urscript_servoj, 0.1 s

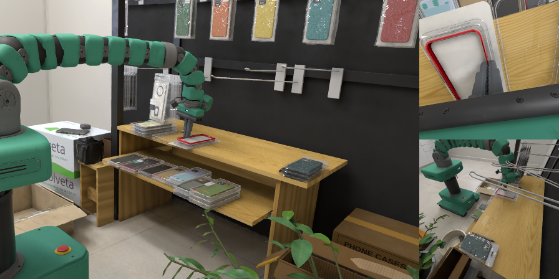R joints -24 27 20 2 1 30 -15, 750 -40 529, 0 11 -99, 2 99 11, 2. Torso joints 10. Camera -264 -962 854, 76 60 -24, 63 -77 8
servoj([-0.4112, 0.4789, 0.3473, 0.0358, 0.0184, 0.5214, -0.2591])
rq_move(251)
set_torso([0.010])

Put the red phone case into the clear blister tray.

servoj([-0.4011, 0.4778, 0.3477, 0.0403, 0.0383, 0.5177, -0.2690])
rq_move(255)
